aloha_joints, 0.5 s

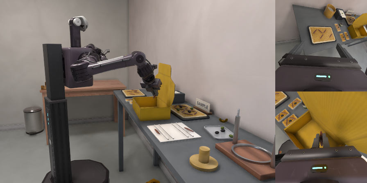R joints 100 127 -86 107 -70 28 -129, 328 -546 139, 63 30 -72, 43 -90 0, 10. L joints 32 89 -11 122 -56 27 -76, 469 226 233, 42 -66 -62, -65 -70 31, 110. Torso joints 675. Base. Camera -441 -1415 394, 58 79 -21, 81 -59 1
[0.552, 1.549, -0.190, 2.137, -0.982, 0.468, -1.323, 1.00, 1.748, 2.225, -1.499, 1.862, -1.228, 0.487, -2.246, 0.09, 0.675, 0.000, 0.000, 0.000]

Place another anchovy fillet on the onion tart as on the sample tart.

[0.529, 1.537, -0.157, 2.135, -0.998, 0.465, -1.326, 1.00, 1.797, 2.118, -1.554, 2.104, -1.170, 0.475, -2.123, 0.08, 0.674, 0.000, 0.000, 0.000]
